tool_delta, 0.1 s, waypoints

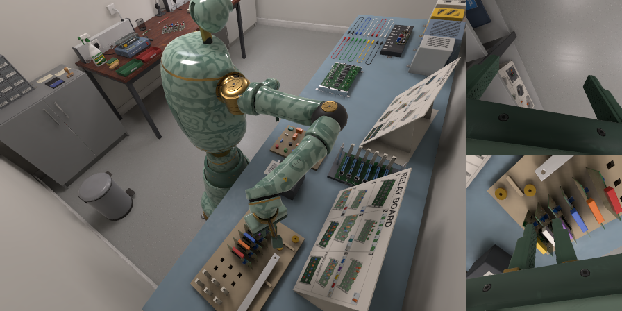R 0 706 275, 1 100 1, -89 2 -46, 22. L 96 991 1122, 0 100 0, -43 0 90, 110. Base. Camera 1697, -12 77 63, 99 15 0

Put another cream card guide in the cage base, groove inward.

R522575510499501483500 L500500500 B500500499
